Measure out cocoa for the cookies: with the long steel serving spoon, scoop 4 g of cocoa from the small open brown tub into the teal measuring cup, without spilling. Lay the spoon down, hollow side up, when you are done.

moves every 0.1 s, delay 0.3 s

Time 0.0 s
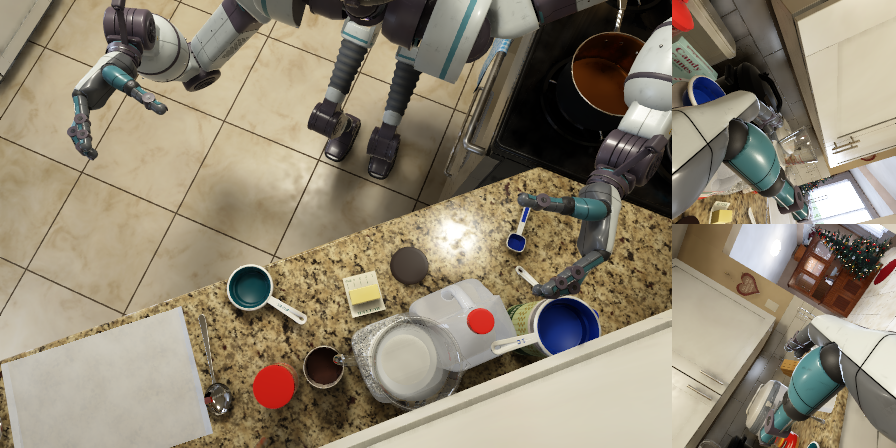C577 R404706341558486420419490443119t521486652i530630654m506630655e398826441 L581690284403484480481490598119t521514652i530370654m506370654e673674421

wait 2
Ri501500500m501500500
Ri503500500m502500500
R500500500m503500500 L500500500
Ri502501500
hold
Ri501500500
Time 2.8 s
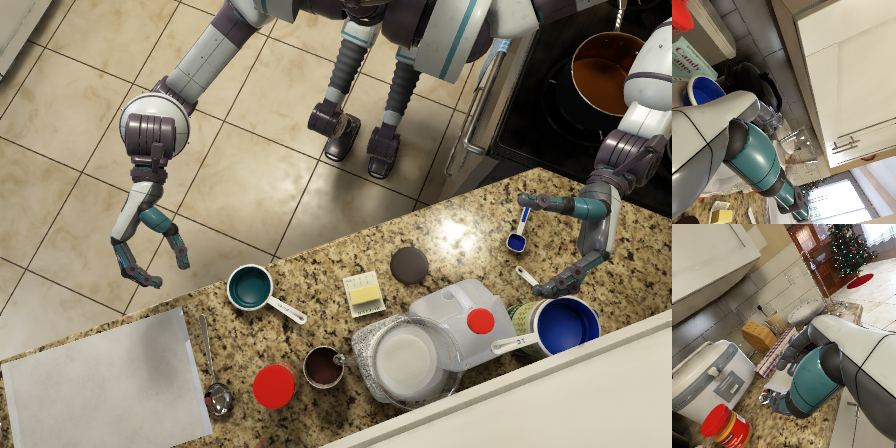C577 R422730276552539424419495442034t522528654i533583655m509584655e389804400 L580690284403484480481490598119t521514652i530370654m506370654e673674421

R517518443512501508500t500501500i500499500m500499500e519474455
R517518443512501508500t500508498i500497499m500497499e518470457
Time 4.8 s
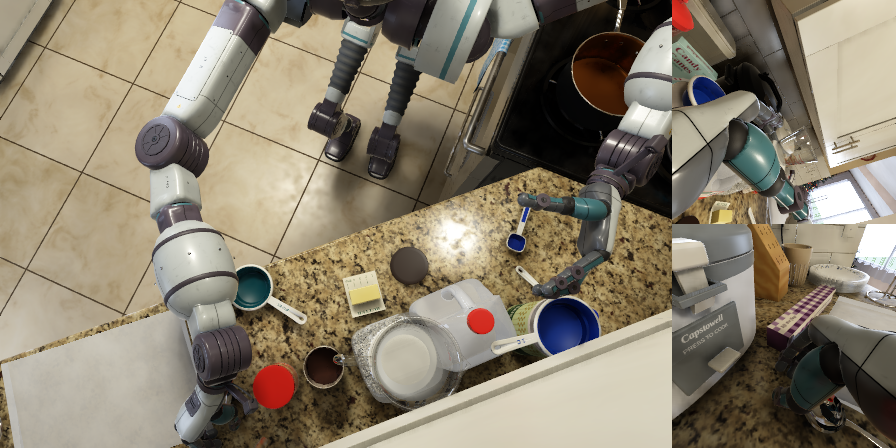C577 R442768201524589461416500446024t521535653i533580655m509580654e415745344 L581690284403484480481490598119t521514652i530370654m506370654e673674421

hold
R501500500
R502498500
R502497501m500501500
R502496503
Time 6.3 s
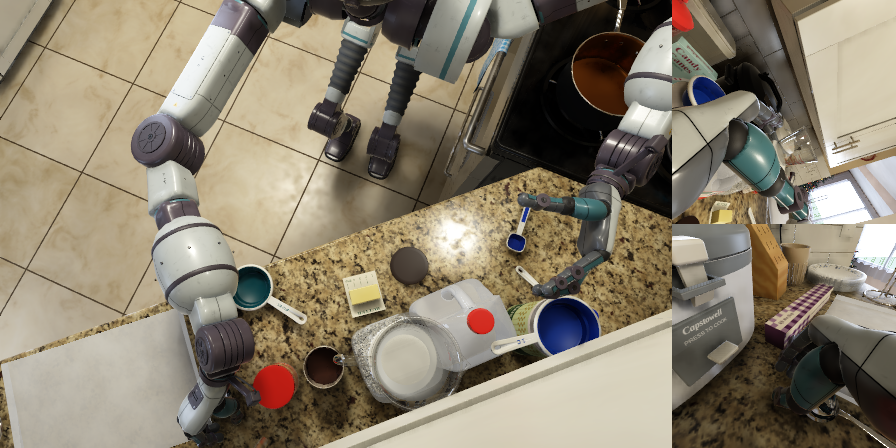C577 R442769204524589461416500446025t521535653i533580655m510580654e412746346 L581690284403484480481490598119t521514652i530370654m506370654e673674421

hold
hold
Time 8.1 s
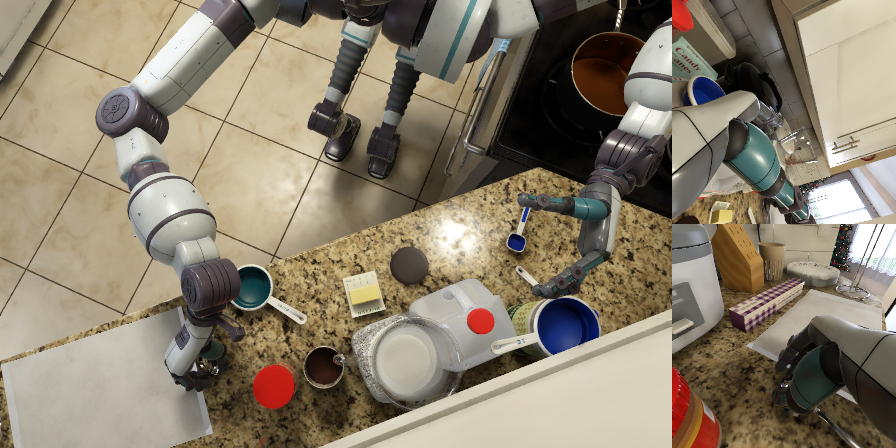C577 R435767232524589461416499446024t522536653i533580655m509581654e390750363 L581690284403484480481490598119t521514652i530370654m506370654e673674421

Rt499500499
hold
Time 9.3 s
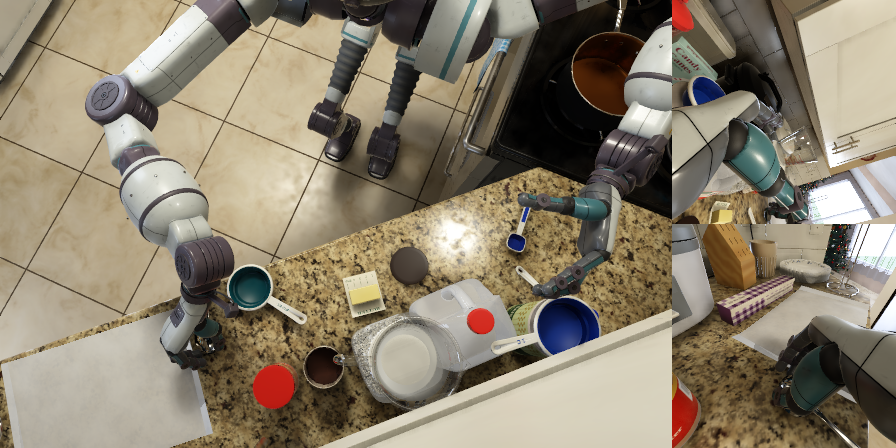C577 R432767241524589461416500446025t522535653i533580655m509580655e383751371 L581690284403484480481490598119t521514652i530370654m506370654e673674421

hold
Rt499500500i500501500m500501500
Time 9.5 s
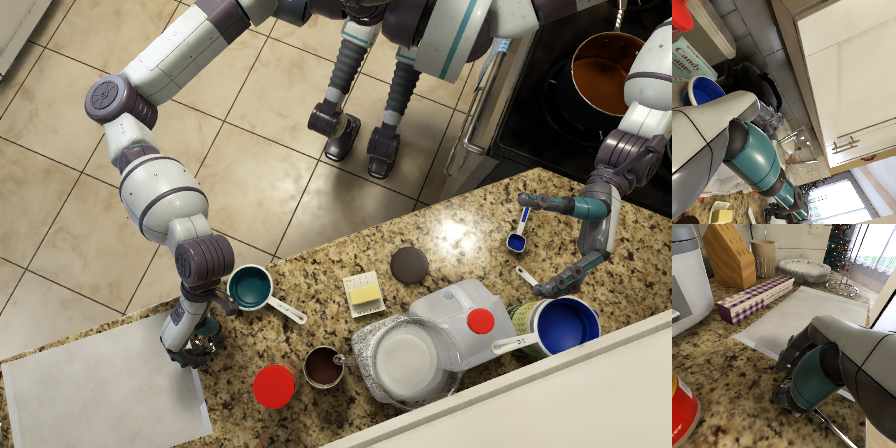C577 R432767242524589461416500446024t521535654i533580655m509580654e382751371 L581690284403484480481490598119t521514652i530370654m506370654e673674421

R499499500t499495499i500504500m501505500
R499498499i500504500m501505500
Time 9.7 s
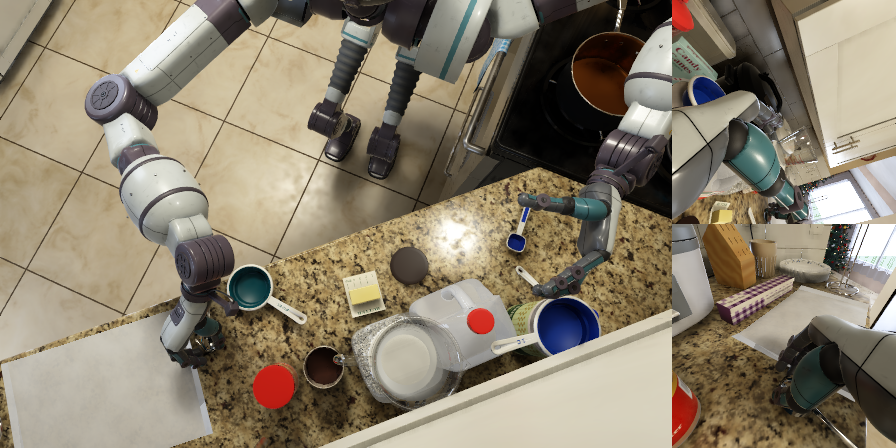C577 R432767241524589462416500446024t521536654i533580655m509580654e382751371 L581690284403484480481490598119t521514652i530370654m506370654e673674421

R498493497501500499500t499495499m500504500
R498488496502500497500t500498500m500501500
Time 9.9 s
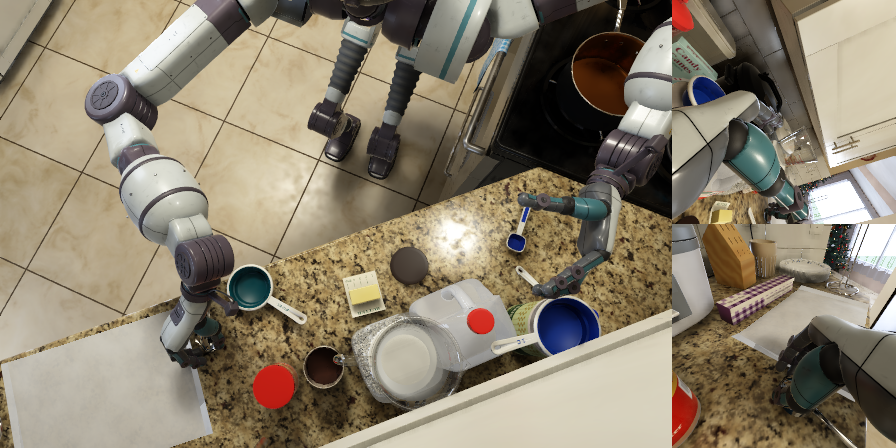C577 R432767242524589462416500446025t521536654i533581655m509581654e382751371 L581690284403484480481490598119t521514652i530370654m506370654e673674421

R497483498504500493500t501500501
R494482504506501490500
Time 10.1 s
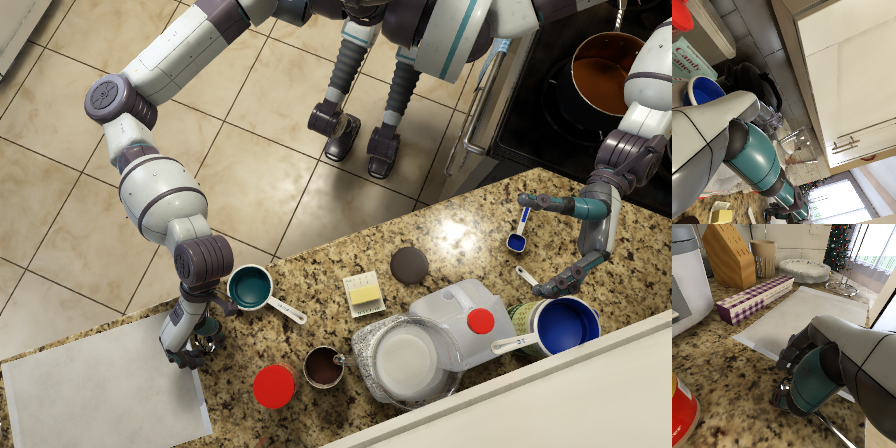C577 R432767241524589462416500446032t521532653i533584655m510584654e382751371 L581690284403484480481490598119t521514652i530370654m506370654e673674421

R489485516509501484500
R484492528511502480500e488506515
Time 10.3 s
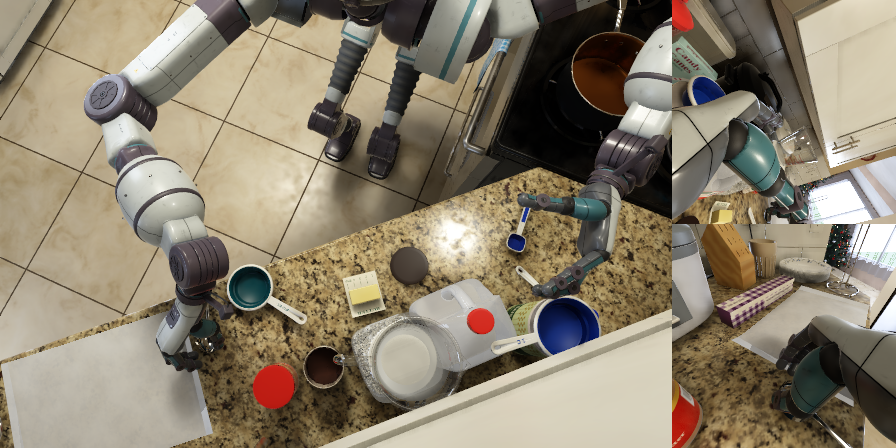C577 R431764240527589463416503446034t521530653i533584655m509585654e383750370 L581690284403484480481490598119t521514652i530370654m506370654e673674421

R479498538513502476500
R478501542515502474500
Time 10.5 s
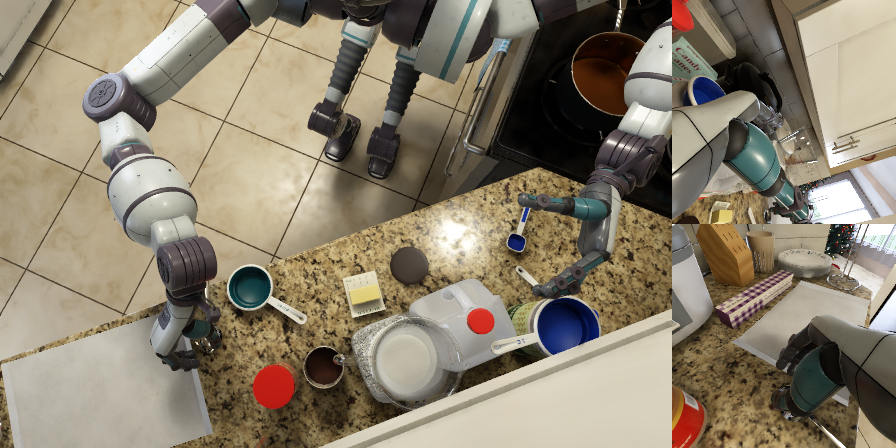C577 R430760242534588467416512447034t521531654i533584655m509585654e383748370 L581690284403484480481490598119t521514652i530370654m506370654e673674421

R477501545515502473500
R479502545516501474500
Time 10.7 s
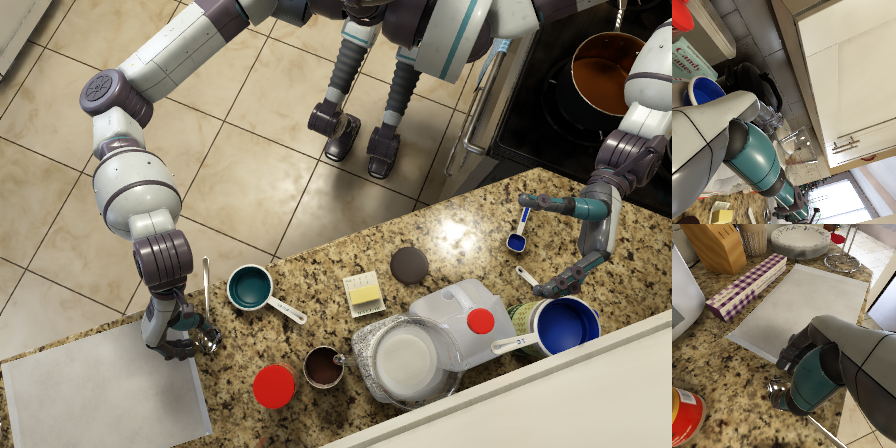C577 R428759249546584473418529450033t521531654i533585655m509585654e381749373 L581690284403484480481490598119t521514652i530370654m506370654e673674421

R478504546516501474500
R479504545516501473500
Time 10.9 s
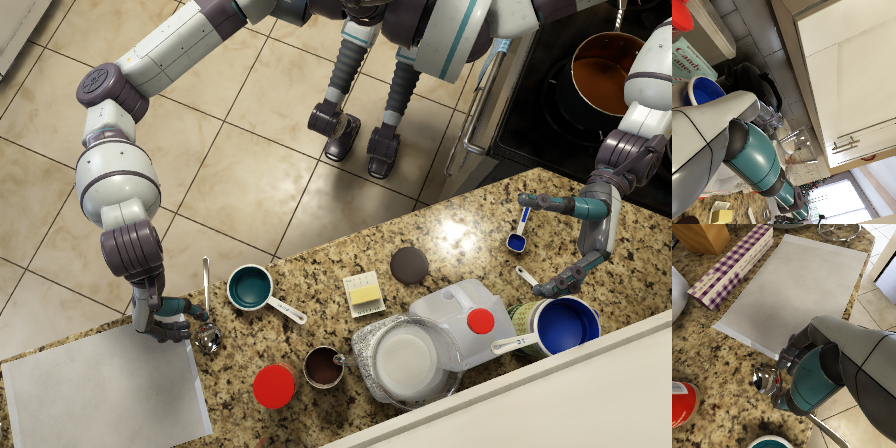C577 R424759257561577480425548455033t521531654i533585655m509585654e377752378 L581690284403484480481490598119t521514652i530370654m506370654e673674421

R480508542515502473500
R484512536515501474500
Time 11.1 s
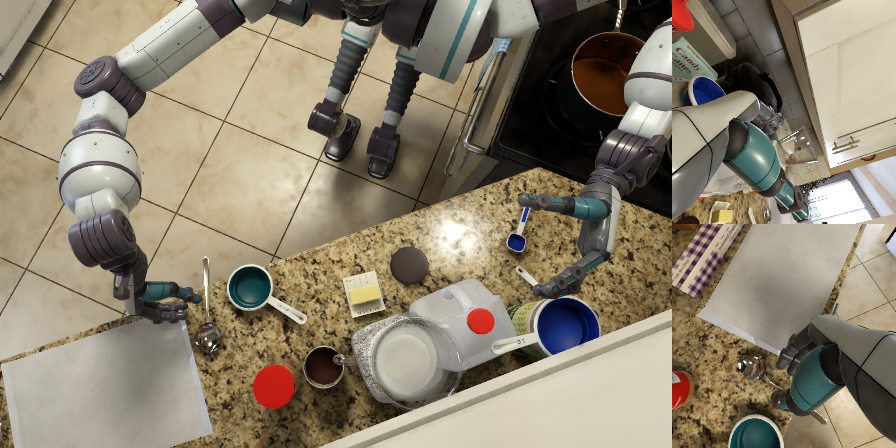C577 R421758267574566486435565462033t521531654i533585655m509585654e373755384 L581690284403484480481490598119t521514652i530370654m506370654e673674421

R490521525515501475500
R496529514515501475500
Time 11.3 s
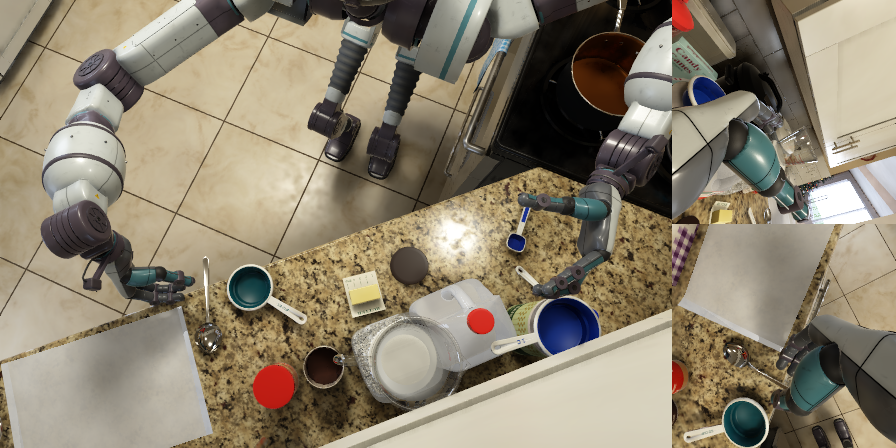C577 R417759276585552491448580470033t521531654i533585655m509585654e370758390 L581690284403484480481490598119t521514652i530370654m506370654e673674421

R501536505514501476500
R502535501513501478500
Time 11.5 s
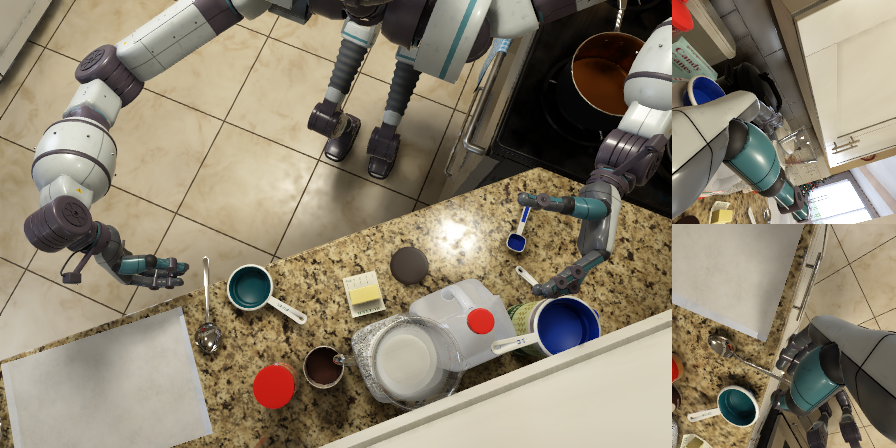C577 R415761283593537494462590479033t521531654i533585655m509585654e368762396 L581690284403484480481490598119t521514652i530370654m506370654e673674421

R503528500510501483500
R502518501506501489500
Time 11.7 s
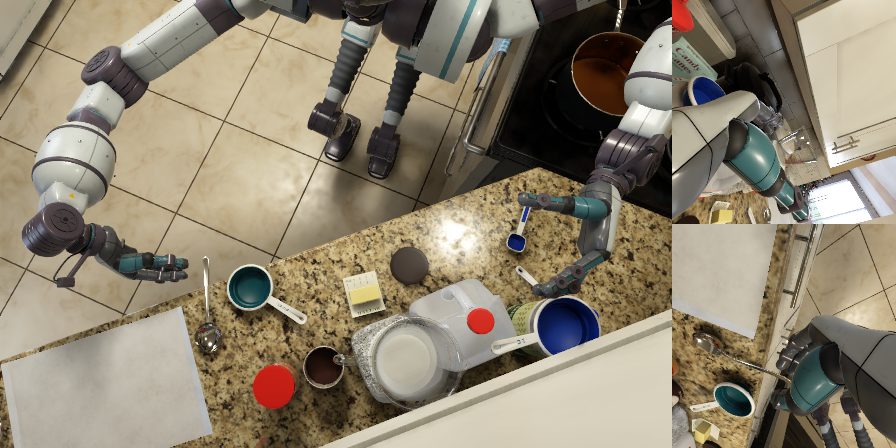C577 R415766285598521496478597488033t521531654i533585655m509585654e369768399 L581690284403484480481490598119t521514652i530370654m506370654e673674421

R501509501503500495500
hold
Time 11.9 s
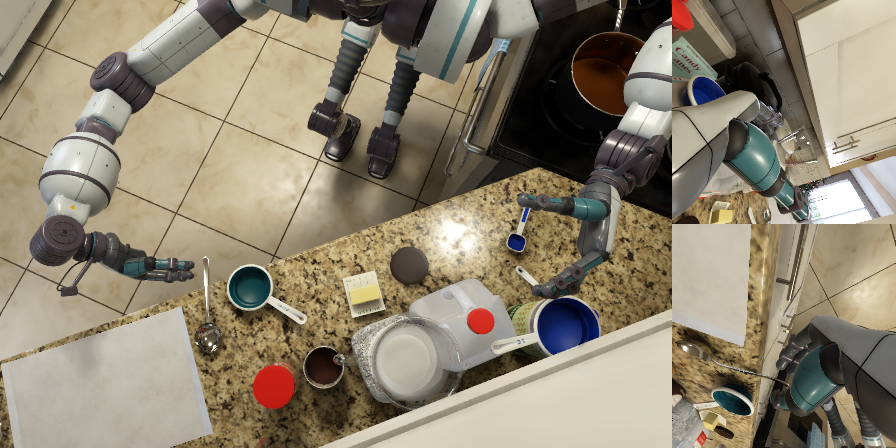C577 R415772285600507496493600497033t521531654i533585655m509585654e371774399 L580690284403484480481490598119t521514652i530370654m506370654e673674421

hold
hold
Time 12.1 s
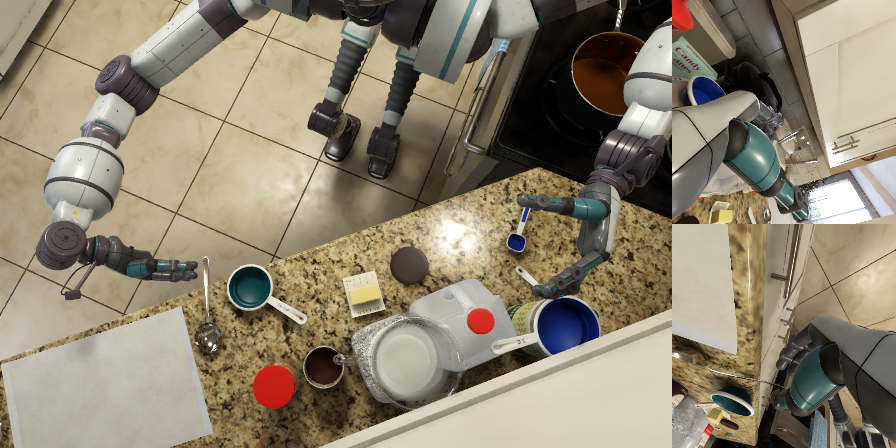C577 R415775286600500495500600500033t521531654i533585655m509585654e372777399 L580690284403484480481490598119t521514652i530370654m506370654e673674421

hold
R503500499t500505500i500496500m500497501
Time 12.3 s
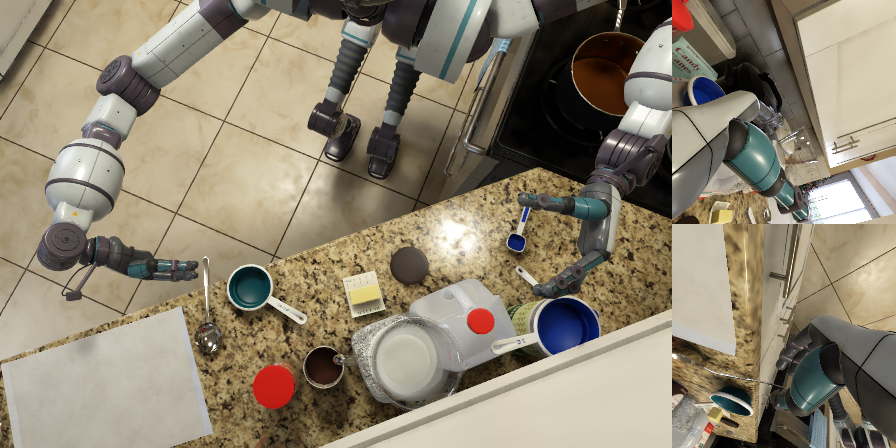C577 R415775286600500496500600501033t521531654i533585655m509585654e373777399 L581690284403484480481490598119t521514652i530370654m506370654e673674421

R507500499500501500500t500507500i500494500m500496501
R512500498m500495500
R514500498499502500500t500506500i500494500m500494500
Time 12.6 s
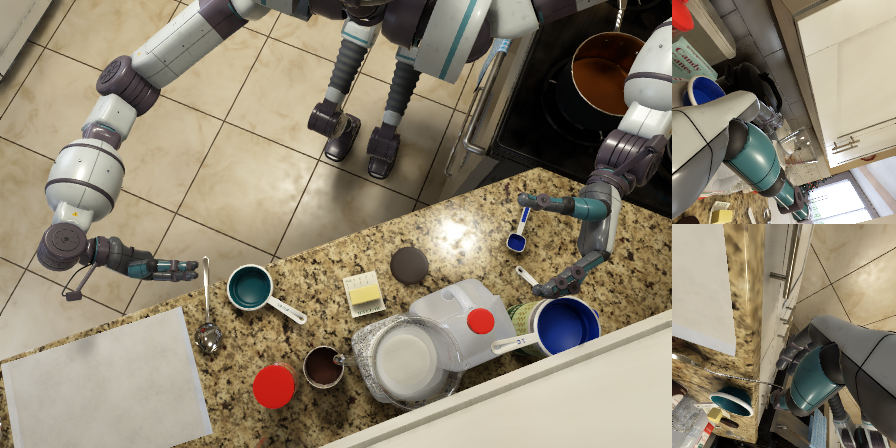C577 R415775286600500496500600501033t521531654i533585655m509585654e373777399 L581690284403484480481490598119t521514652i530370654m506370654e673674421

R516500498t500506500i500494500m500494500
R515500499t500506500i500494500m500494500
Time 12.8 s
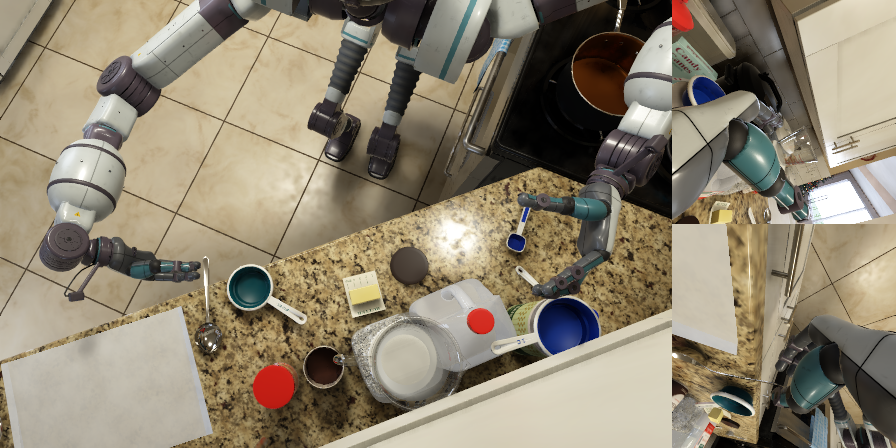C577 R417775285600500495500600500024t522536654i534580655m509582655e373778398 L581690284403484480481490598119t521514652i530370654m506370654e673674421

R513500499500501500500t500506500i500494500m500494500
R509500498t500506500i500494500m500494500
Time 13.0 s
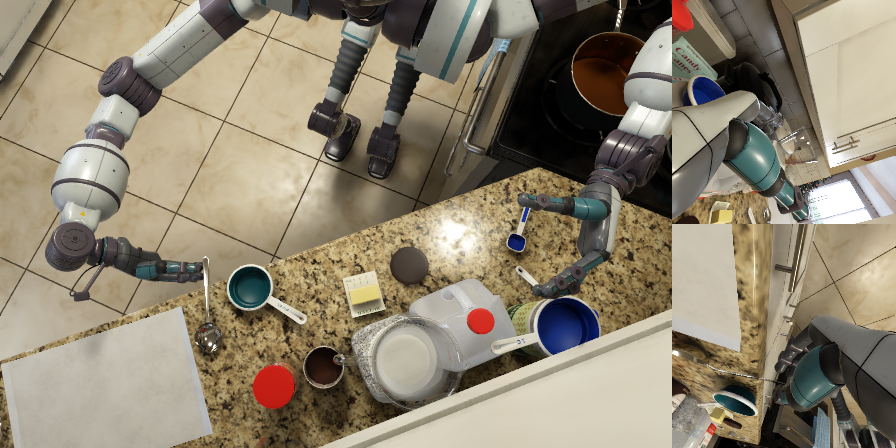C577 R420775285600500494500600500018t522539654i534577655m509578655e373779399 L581690284403484480481490598119t521514652i530370654m506370654e673674421

R504500499500501500500t500506500i500494500m500494500
Rt500506499i500494499m500494499
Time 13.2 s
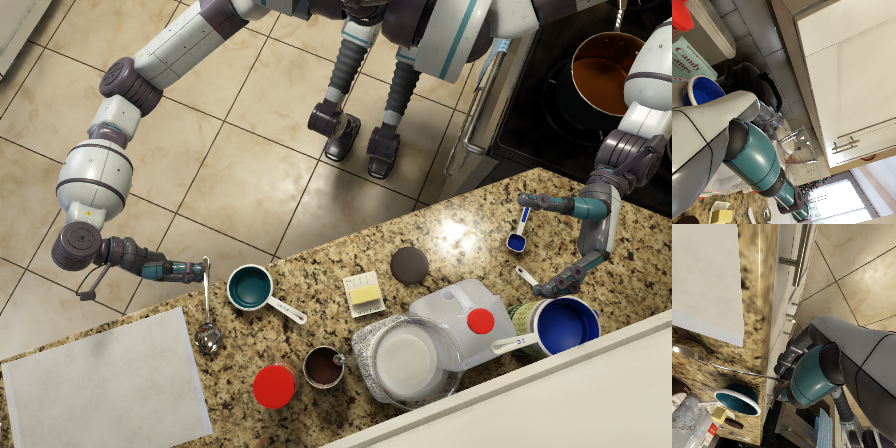C577 R423775284600500494500600500010t522543654i534573655m509574655e374779399 L581690284403484480481490598119t521514652i530370654m506370654e673674421

Rt500505498i500497499m499497498
R500500500t501514495i499495498m499493496
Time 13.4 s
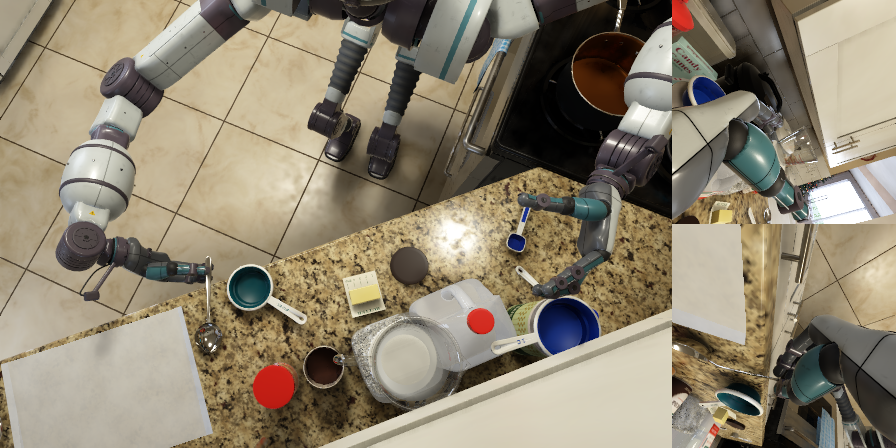C577 R425775284600500493500600500003t522546654i534569655m510571655e374780399 L581690284403484480481490598119t521514652i530370654m506370654e673674421

Rt502522491i498491496m498490494
Rt503523490i497490495m499488494
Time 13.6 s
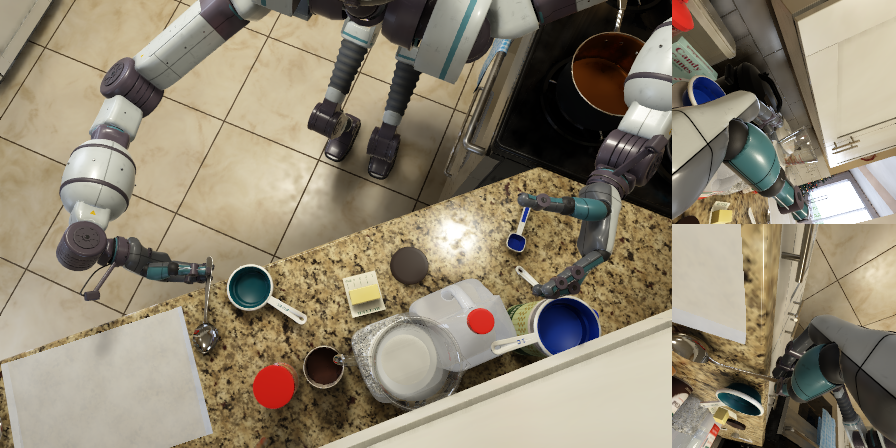C577 R425775284600500493500600500000t522548654i534566655m510569656e374780399 L581690284403484480481490598119t521514652i530370654m506370654e673674421

Rt503523491i497489496m499487494
hold
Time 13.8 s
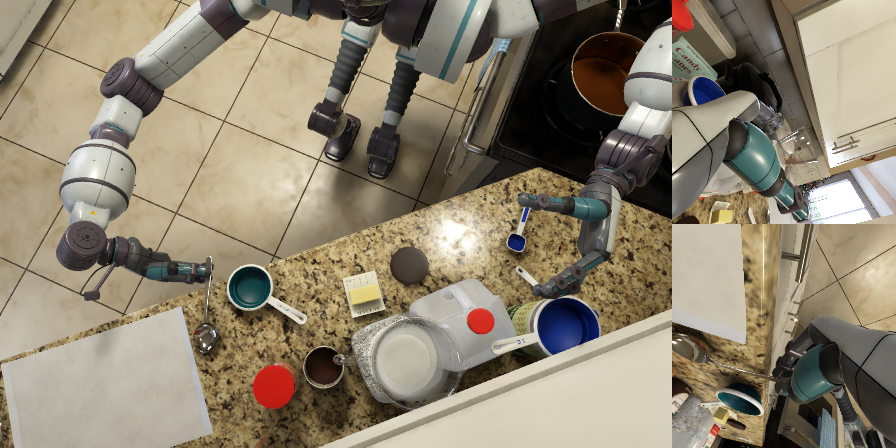C577 R425775284600500493500600500000t522549653i534566654m509569655e374780399 L581690284403484480481490598119t521514652i530370654m506370654e673674421

Ri498489496
hold
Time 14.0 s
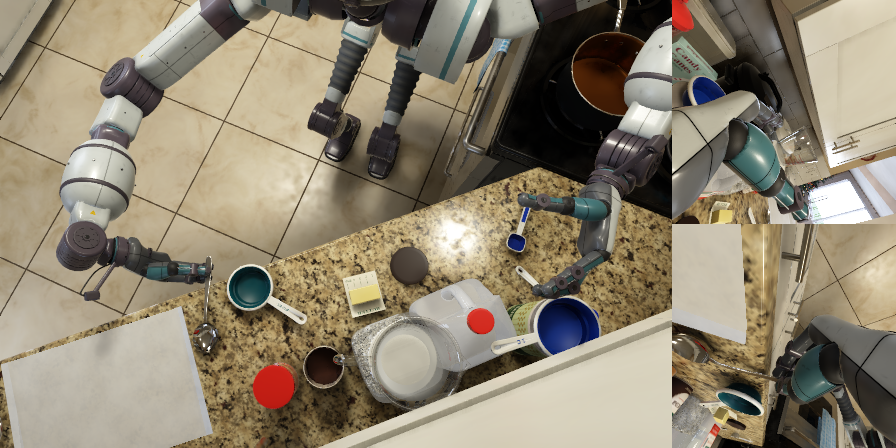C577 R425775284600500493500600499000t521550653i533566654m509569654e374780399 L581690284403484480481490598119t521514652i530370654m506370654e673674421

hold
R500497501
R500494501501500500500
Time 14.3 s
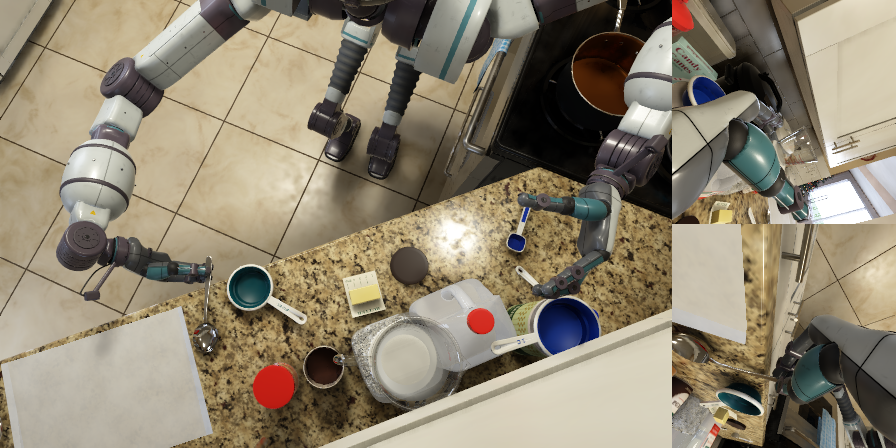C577 R425775284600500493500600499000t521550653i534565654m510568655e374780399 L581690284403484480481490598119t521514652i530370654m506370654e673674421

R500487501
R501481500
R503472500501500500500
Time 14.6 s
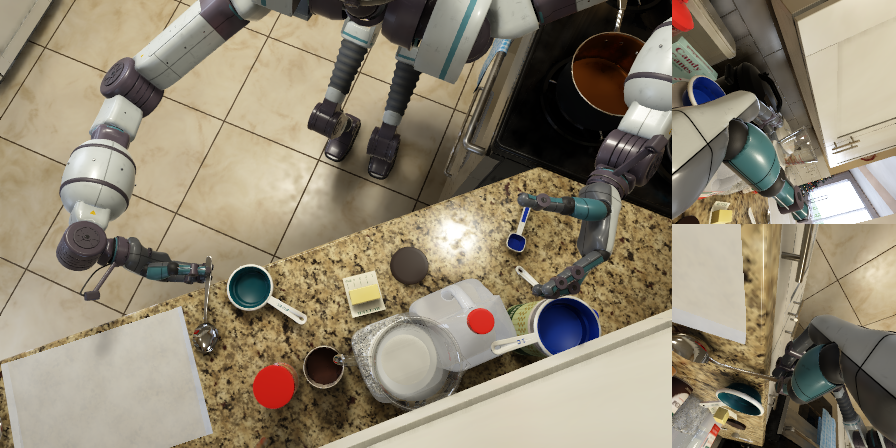C577 R425775284600500493500600500000t521550653i534565654m510568655e374780399 L581690284403484480481490598119t521514652i530370654m506370654e673674421

R506465499502500500500
R510456499503501500500m498491495
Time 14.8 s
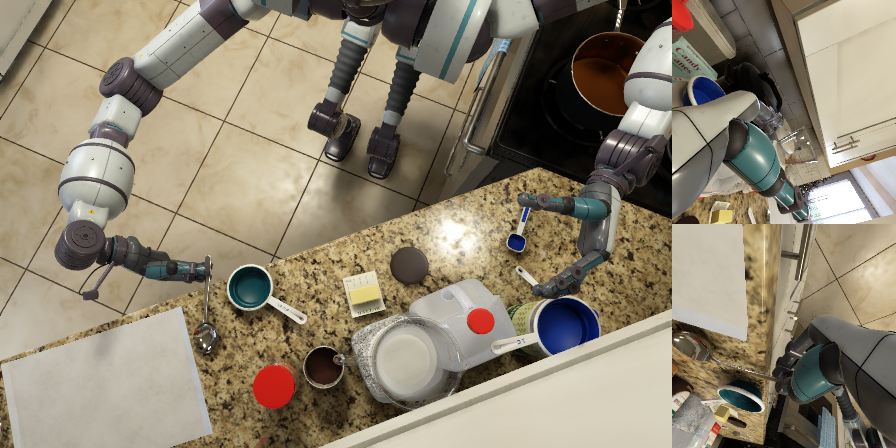C577 R425773284600500493500600500000t522550653i534566654m510568654e374779399 L581690284403484480481490598119t521514652i530370654m506370654e673674421

R514451500504501501500
R521450500505501501500i497486494m499492496
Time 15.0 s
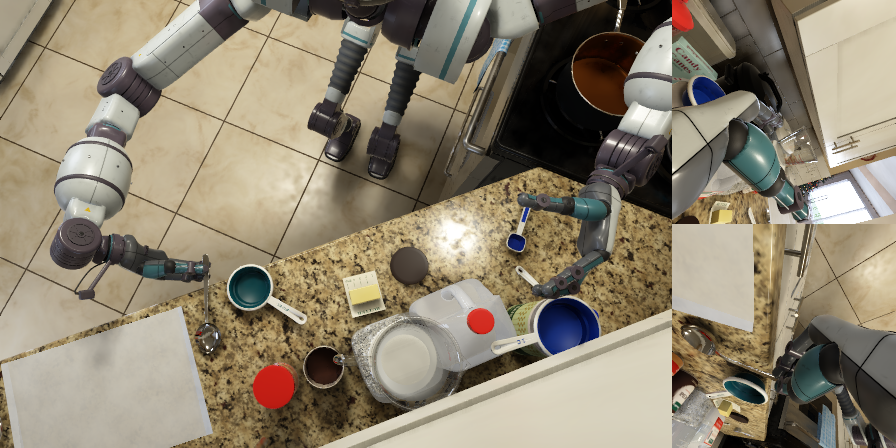C577 R426768284600500492500600501000t522550653i534567655m510566654e373777397 L580690284403484480481490598119t521514652i530370654m506370654e673674421

R528452499506501501500
R536456498507502500500
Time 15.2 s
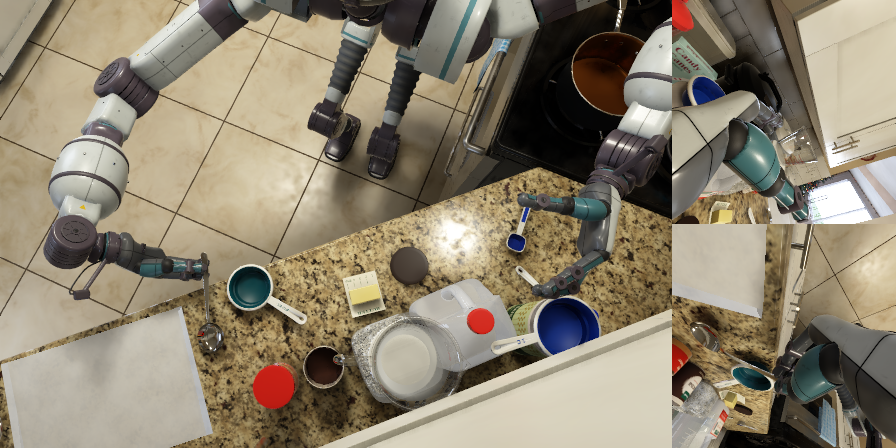C577 R427760284600500492500600503000t522550653i534567655m509566654e373774395 L580690284403484480481490598119t521514652i530370654m506370654e673674421

R541460497508502500500
R547464497508502500500
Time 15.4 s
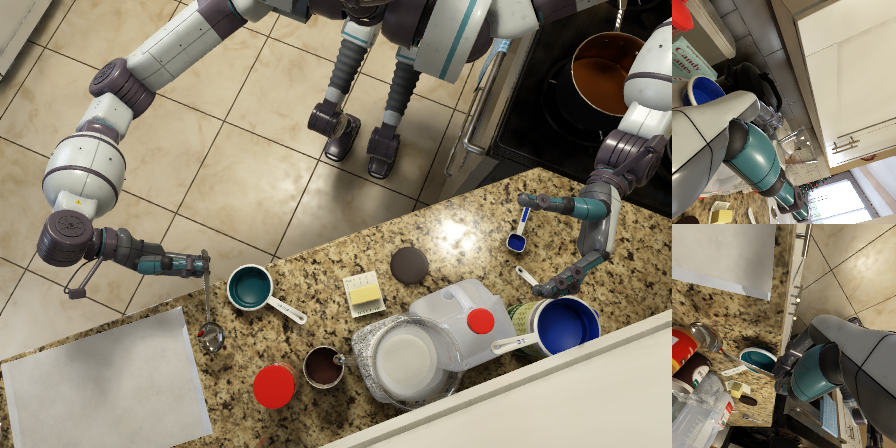C577 R431749284600502491499600507000t522550653i534567655m508566654e373769391 L580690284403484480481490598119t521514652i530370654m506370654e673674421

R548466497508502501500
R548470496507502501500
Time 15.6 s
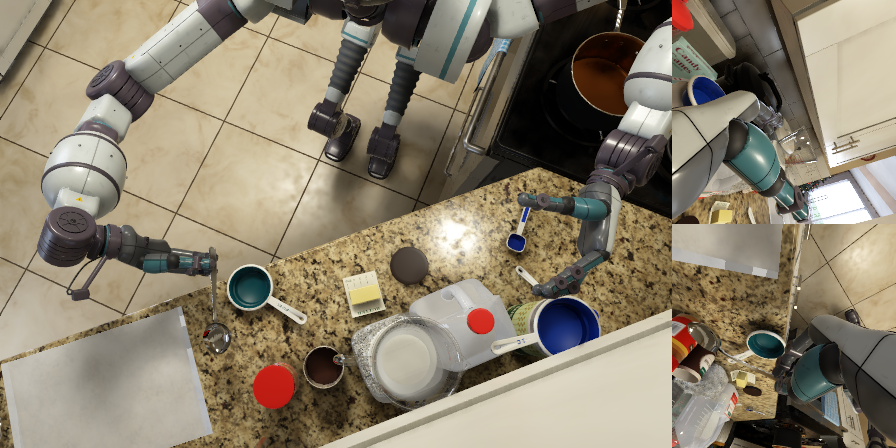C577 R438740284599503489499599512000t523550653i534567655m509566654e374765387 L581690284403484480481490598119t521514652i530370654m506370654e673674421

R546474494507502500500
R543481491507502500500
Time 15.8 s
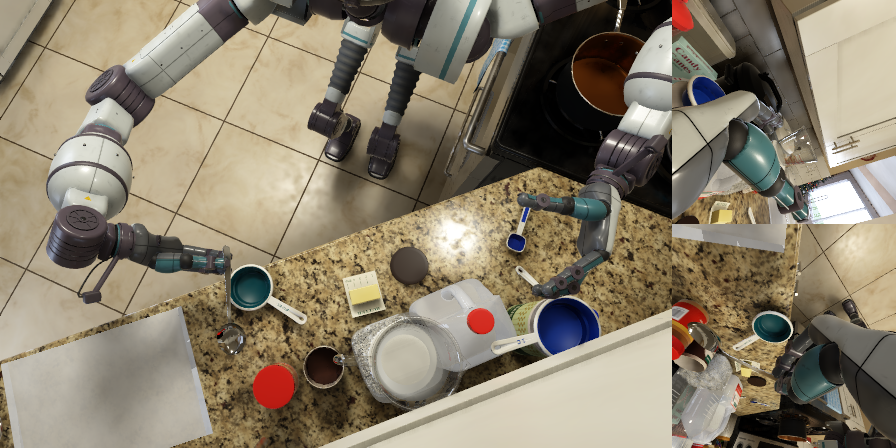C577 R447733283599503488499598518000t523550653i535567655m509566654e377761382 L580690284403484480481490598119t521514652i530370654m506370654e673674421

R539488488506502500500
R536494486506502500500
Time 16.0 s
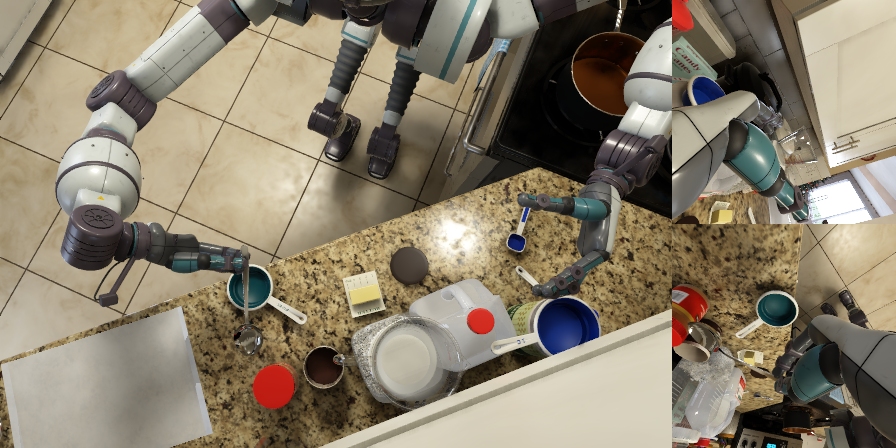C577 R457727282599505487498597523000t523550653i535567655m509566654e380757376 L580690284403484480481490598119t521514652i530370654m506370654e673674421

R534499484506502500500
R533501483505502500500
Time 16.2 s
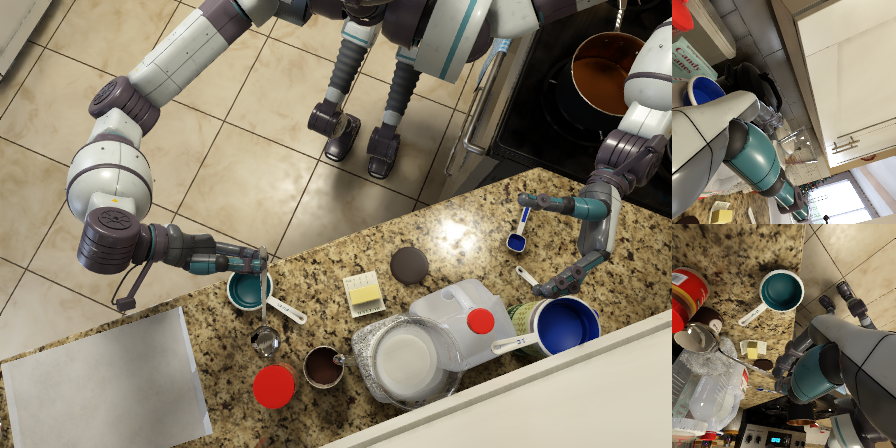C577 R466723280599506486499596529000t523550653i535567655m509566654e383754371 L581690284403484480481490598119t521514652i530370654m506370654e673674421

R532501483505502500500
R529502486504502501500
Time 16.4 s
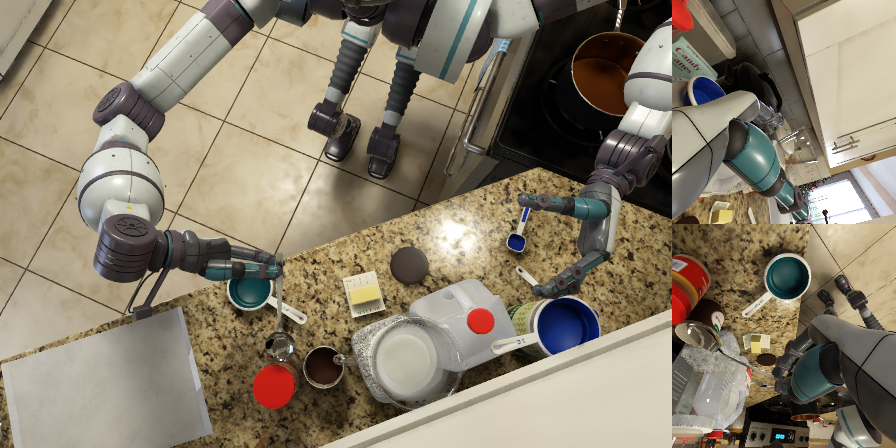C577 R473721277599507485499594533000t523550653i535567655m509566654e387752366 L581690284403484480481490598119t521514652i530370654m506370654e673674421

R524502488504501501500
R517500491502501500500
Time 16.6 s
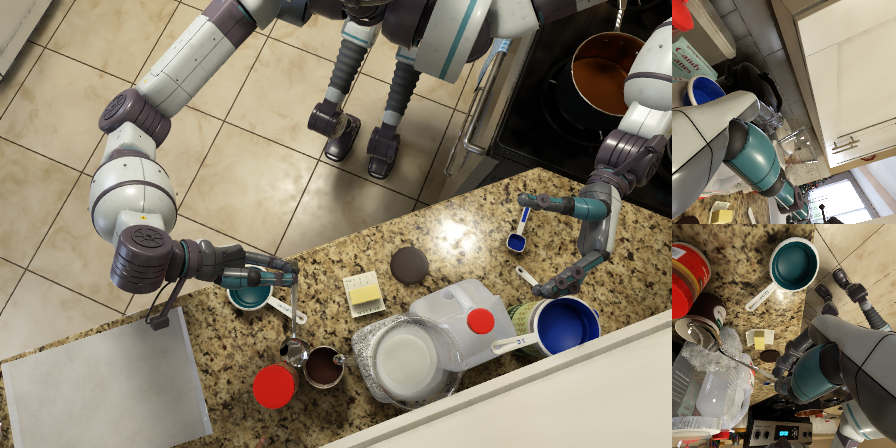C577 R480721274598507484499593537000t523550653i535567655m509566654e392751361 L581690284403484480481490598119t521514652i530370654m506370654e673674421

R511500494502501500500
R505500498t501523490i496486494m499493496
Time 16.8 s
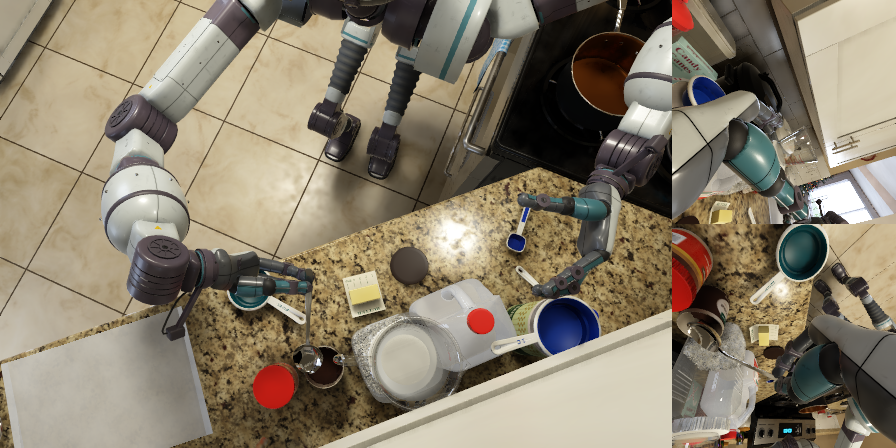C577 R486722270598508483499592540000t523550653i535567655m509566654e396750358 L581690284403484480481490598119t521514652i530370654m506370654e673674421

hold
hold
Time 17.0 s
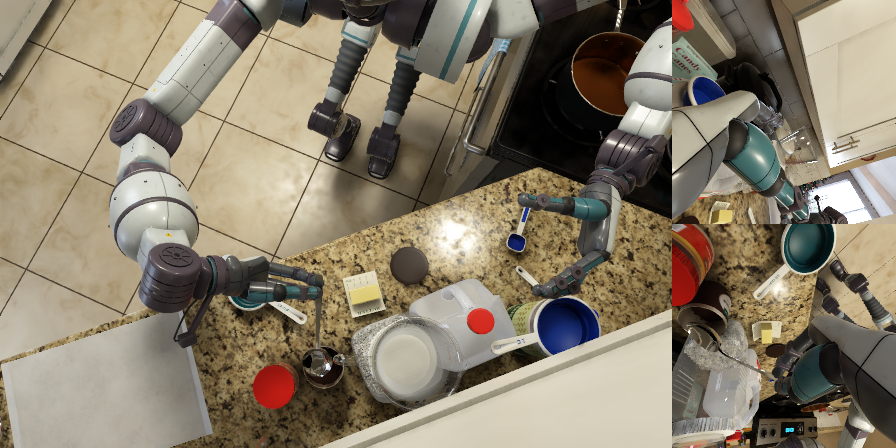C577 R490722268598509483499591542000t523550653i535567655m509566654e399749355 L581690284403484480481490598119t521514652i530370654m506370654e673674421

hold
R500500500
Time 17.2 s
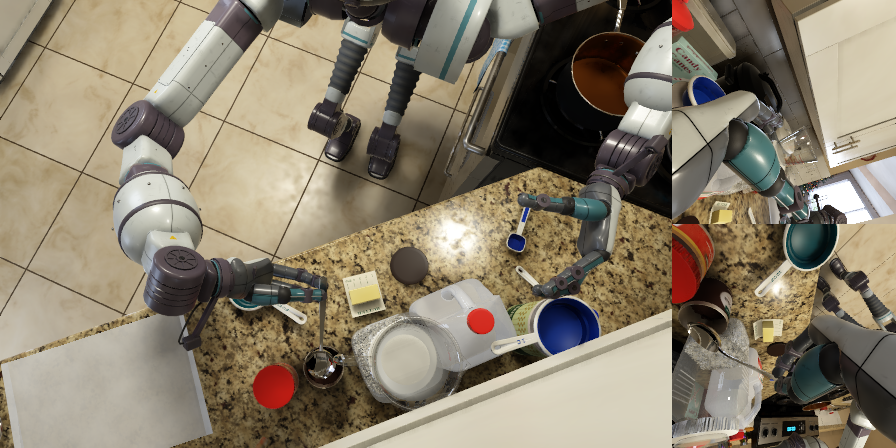C577 R491722268598509483499590543000t523550653i534567655m509566654e400748354 L581690284403484480481490598119t521514652i530370654m506370654e673674421

R500500499
R500498497503500499500
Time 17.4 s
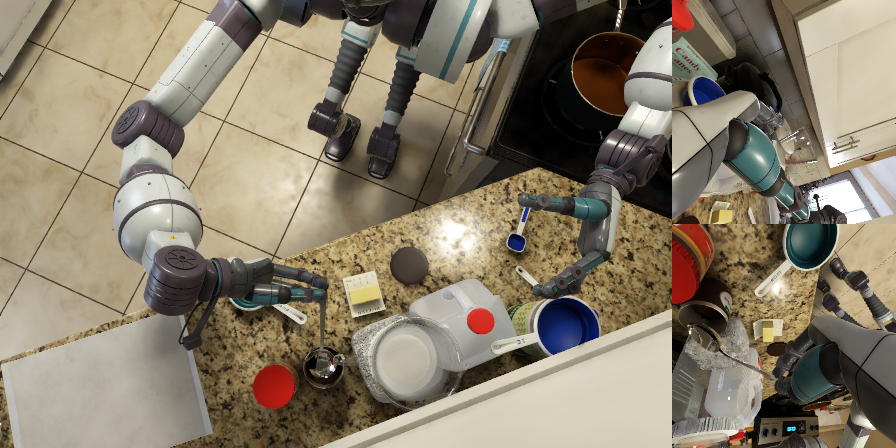C577 R491722268598509482499590543000t522550653i534567655m509566654e399748354 L581690284403484480481490598119t521514652i530370654m506370654e673674421

R500496494507500498500
R500494490512500498500
R500495487515500498500
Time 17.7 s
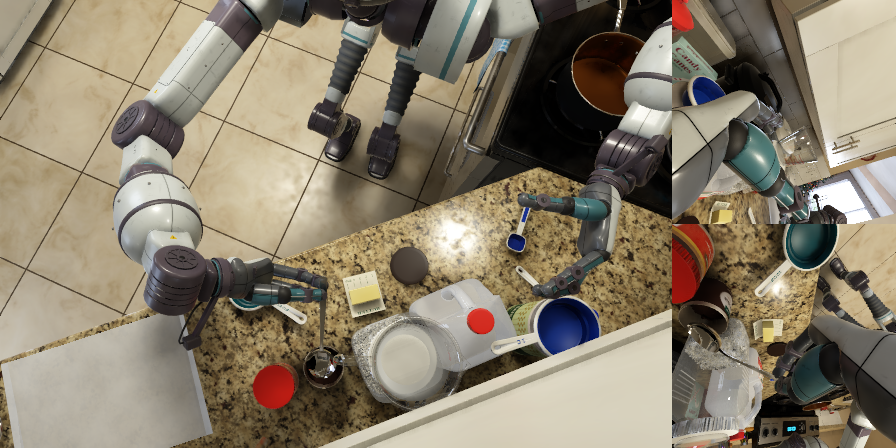C577 R491722268598509482499590543000t522550653i534567655m509566654e399748354 L581690284403484480481490598119t521514652i530370654m506370654e673674421

R501496486517500498500e517484487
R501499487516501498500t500523491m500493497e511479490
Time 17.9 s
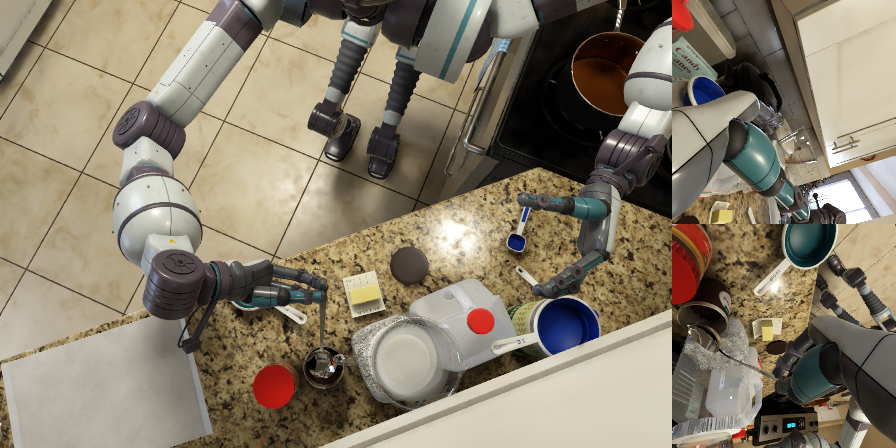C577 R491721267598509483501588547000t522550653i534567655m509566654e401748353 L580690284403484480481490598119t521514652i530370654m506370654e673674421

R501501488513501499500e508477492
R499502491510500500500e505480496
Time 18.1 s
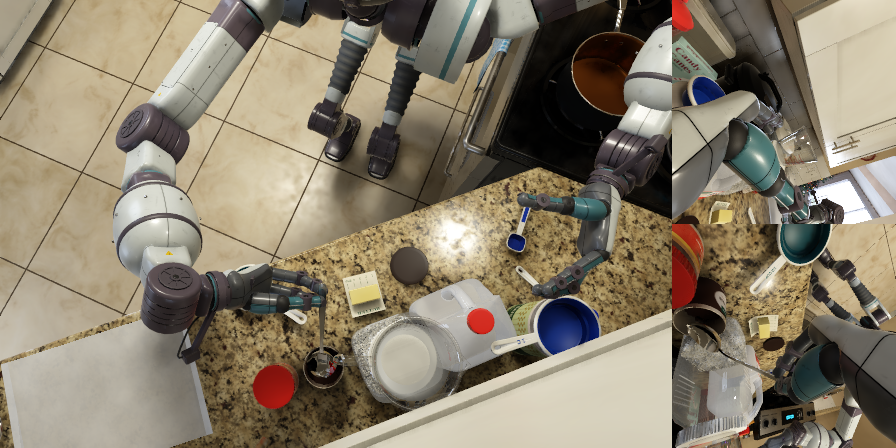C577 R491720264598509484502583556000t522550653i534567655m509566654e404745350 L580690284403484480481490598119t521514652i530370654m506370654e673674421

R500502494507500500500e504486497
R500502497e501491498
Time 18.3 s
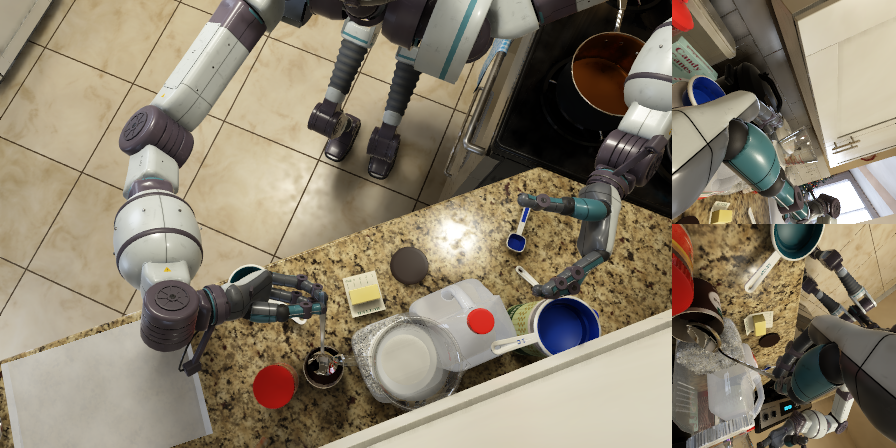C577 R491720261598509484503575566000t522550653i534567655m509566654e407741348 L581690284403484480481490598119t521514652i530370654m506370654e673674421

hold
R499500500500500501500
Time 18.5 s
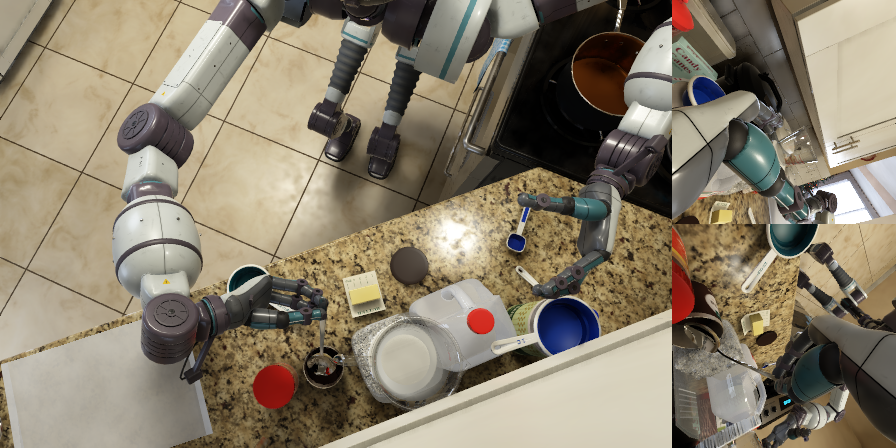C577 R491720259598510485504570571000t522550653i534567655m510567654e408737347 L581690284403484480481490598119t521514652i530370654m506370654e673674421

hold
R500500500500500500500
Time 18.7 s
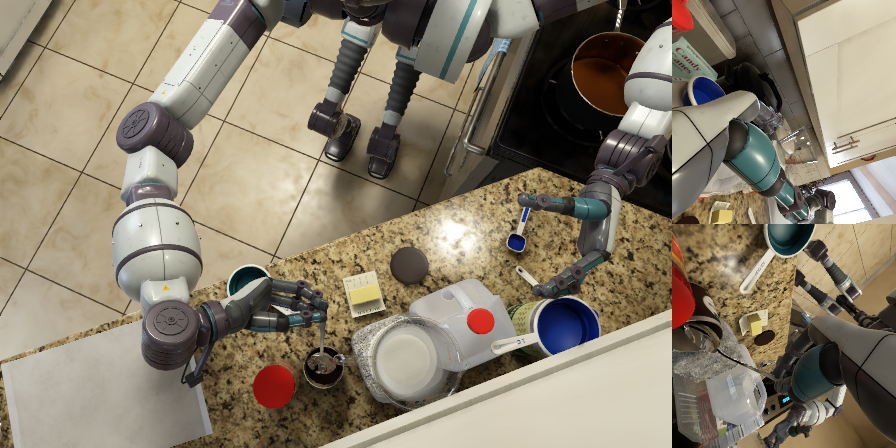C577 R491721259598511485504568574000t522550653i534567655m510567654e409735347 L581690284403484480481490598119t521514652i530370654m506370654e673674421

hold
R500501499501500500500
